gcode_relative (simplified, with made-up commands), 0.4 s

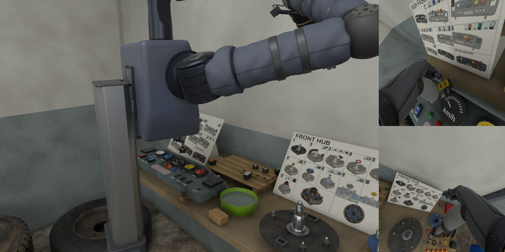R 490 -165 1439, 0 0 -100, 100 0 0, 96, tips 15 -12 123, 21 106 124, 4 106 125, -13 107 122, -28 104 102. L 310 502 984, 0 0 -100, -37 -93 0, 9, tips 15 -30 124, 15 -63 125, 7 -45 62, -10 -43 56, -22 -42 51. Base. Camera -215 -793 1492, 39 88 -27, 91 -41 -3

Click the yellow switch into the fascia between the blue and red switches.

T2 G91 G1 X-100.0 Y58.4 Z1.1 A0.3 B0.2 C20.3 S0.0
